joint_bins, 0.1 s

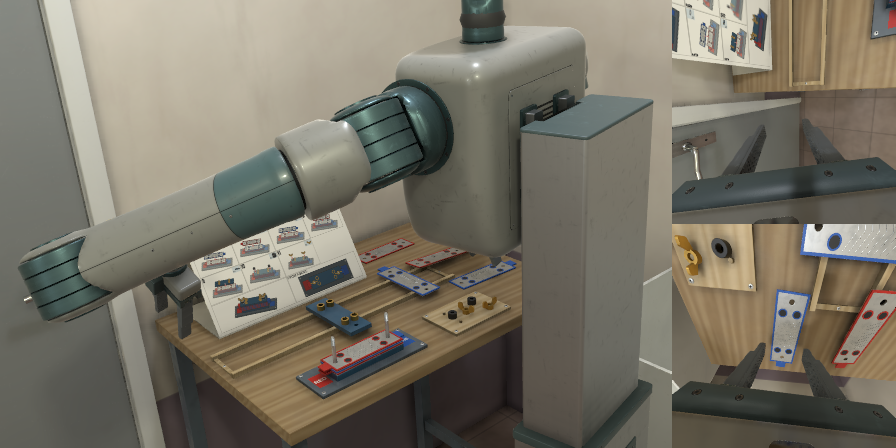R joints 76 65 -123 119 -126 76 -8, 377 -477 54, -9 -36 -93, 97 -25 0, 68. L joints 64 59 -87 118 -132 59 -26, 600 270 160, 44 -17 -88, -89 4 -45, 68. Torso joints 896. Base. Camera -593 990 864, 66 -66 -37, -73 -68 -9

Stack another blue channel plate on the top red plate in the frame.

125 126 128 124 128 126 130 135 128 128 128 128 128 128 128 135 128 128 128 128
